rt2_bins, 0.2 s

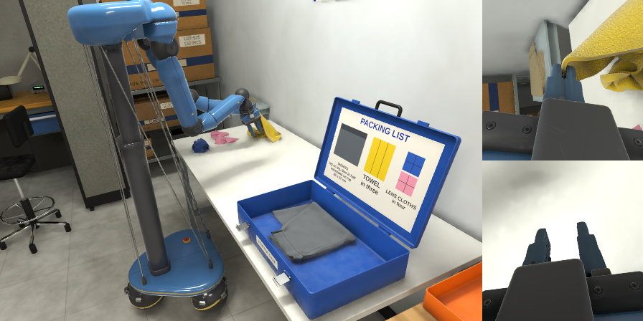R 515 -94 210, 30 0 -95, 95 -1 30, 36. L 689 294 191, 64 66 -38, -26 -27 -93, 4. Base. Camera -167 -1623 850, 32 84 -43, 92 -39 -7

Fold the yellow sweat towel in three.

0 127 125 128 132 128 128 158 126 125 134 128 128 125 243 128 128 128
